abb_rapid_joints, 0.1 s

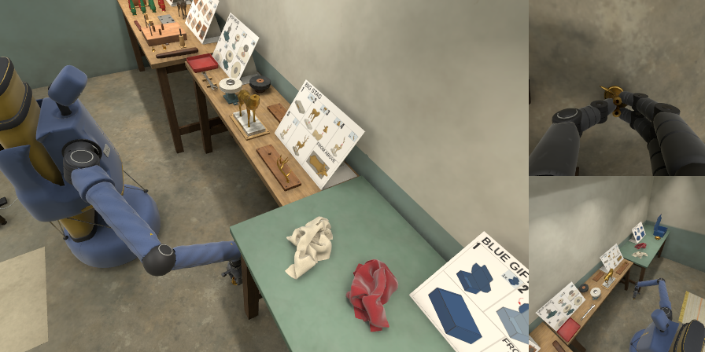R joints 70 65 -109 85 -52 1 8, 628 -602 64, -3 10 -99, -19 98 11, 3, tips 0 -13 176, 15 13 178, -15 13 178. Torso joints 186. Base. Camera 464 -1420 1773, 25 64 -72, 94 -35 2
MoveAbsJ [69.6,65.5,-108.5,84.7,-52.0,0.7,7.6], vmax, fine, tool0;
g_MoveTo 2.6;
Set_thumb [0.0,-12.6,175.8];
Set_index [15.2,12.6,177.8];
Set_middle [-15.2,12.6,178.0];
Set_torso [186.3];
Set_base [0.0,0.0,0.0];

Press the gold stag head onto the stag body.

MoveAbsJ [71.2,66.3,-109.0,86.1,-53.0,0.6,8.2], vmax, fine, tool0;
g_MoveTo 0.0;
Set_thumb [0.0,16.0,158.9];
Set_index [15.2,-13.2,165.9];
Set_middle [-15.2,-11.9,165.5];
Set_torso [187.6];
